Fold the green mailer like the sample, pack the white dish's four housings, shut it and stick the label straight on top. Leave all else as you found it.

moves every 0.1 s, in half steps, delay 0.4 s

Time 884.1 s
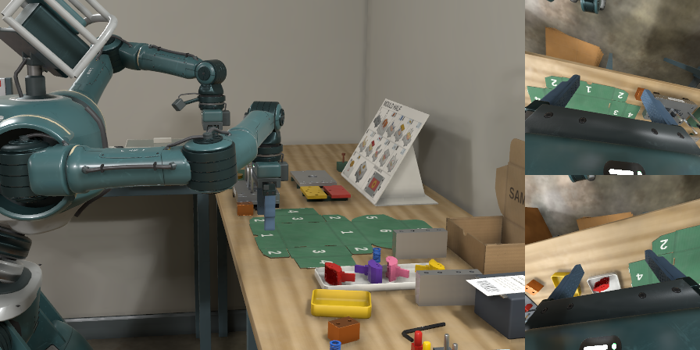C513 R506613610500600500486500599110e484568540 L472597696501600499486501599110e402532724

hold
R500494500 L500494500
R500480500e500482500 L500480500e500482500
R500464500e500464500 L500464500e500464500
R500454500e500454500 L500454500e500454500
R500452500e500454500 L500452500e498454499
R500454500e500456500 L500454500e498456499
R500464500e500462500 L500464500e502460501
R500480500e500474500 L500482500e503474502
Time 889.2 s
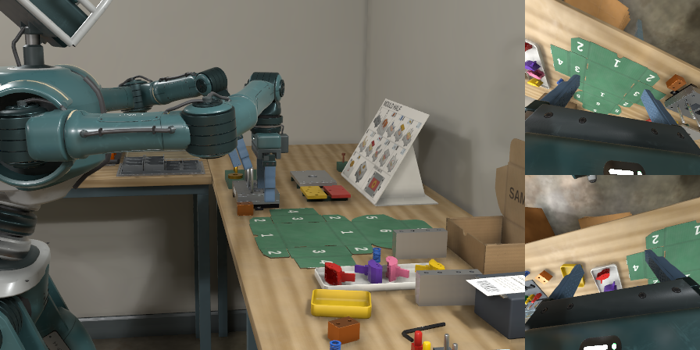C513 R506599610500600500486500599110e484553540 L492599680534594495474514595110e418560731

L510490490508504496500e512482494
L506492492508504496500
L505494496
hold
L500500500
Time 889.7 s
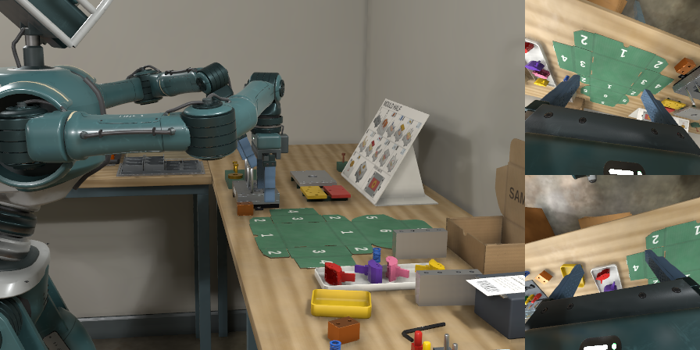C513 R506599610500600500486500599110e484553540 L497594673541591505481503598110e425554728

hold
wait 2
B501502500
B503507500
B506512499
B509517499
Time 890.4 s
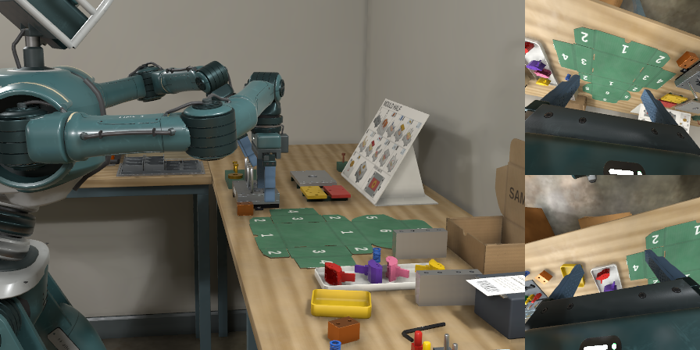C513 R506599610500600500486500599110e484554540 L498592672543590508483500599110e427552727

B511521499
B512525499
B514529499
B516532499
B517534498
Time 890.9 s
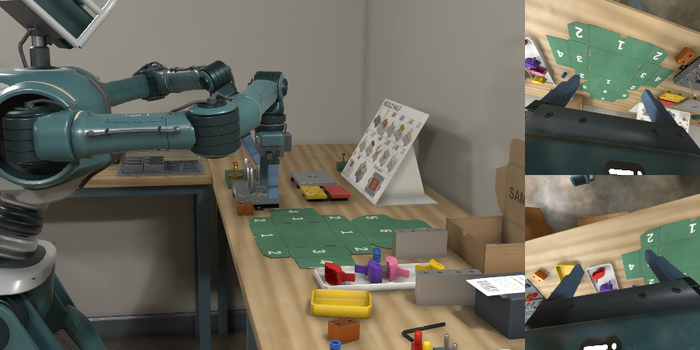C513 R508599616500600500486500599110e485554544 L500592678543590508483500599110e429552731

B518535498
B518536498
B519537498
B519537498
B518536499
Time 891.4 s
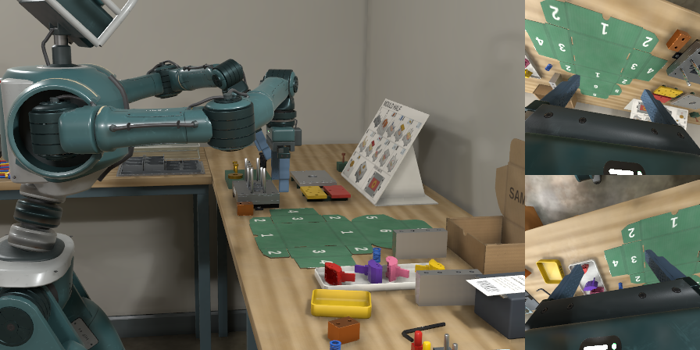C513 R514599633500600500487500599110e490554561 L506592695543590507483500599110e435552748

B517535499
B516533498
B515530498
B513526499
B511522499
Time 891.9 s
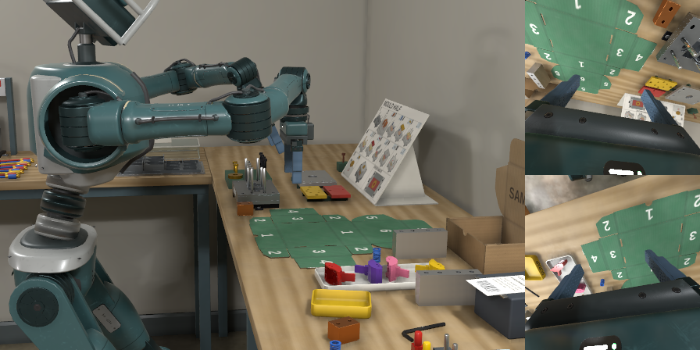C513 R521599654500600500487500599110e497554581 L514592715543590507484500599110e443552769

B509518499
B507514499
B505510500
hold
hold
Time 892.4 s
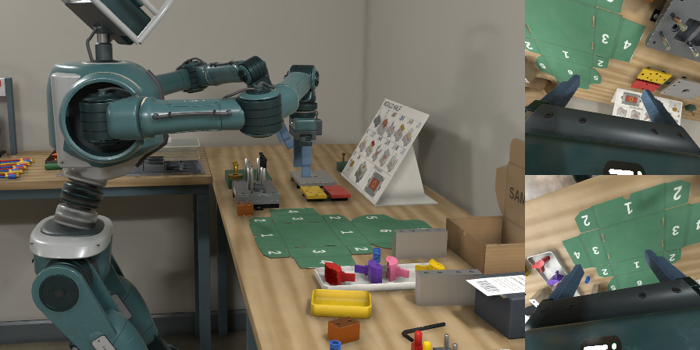C513 R527599668500600500488500599110e503554597 L520592730543590507485500599110e449552785

hold
hold
hold
hold
hold
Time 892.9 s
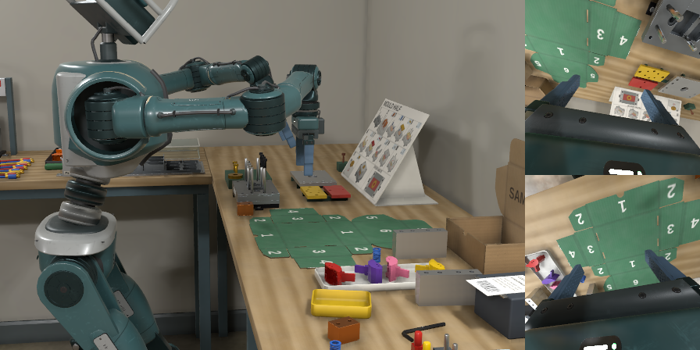C513 R528599672500600500488500599110e504554601 L521592734543590507485500599110e451552789

E496500
E476499
E445498
E414496
E398495
E402495
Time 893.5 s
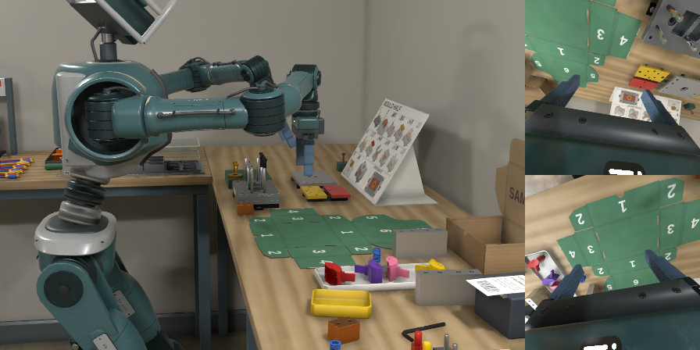C513 R528599672500600500488500599110e504554601 L521592734543590507485500599110e451552789

E426497
hold
hold
hold
hold
